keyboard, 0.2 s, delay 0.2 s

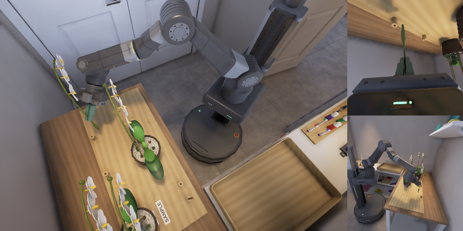R -356 676 329, -25 63 -74, 94 -1 -33, 3. Base. Camera 874, 2 89 45, 100 -2 0

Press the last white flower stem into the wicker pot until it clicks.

> d40 r5 w20 i1 x3
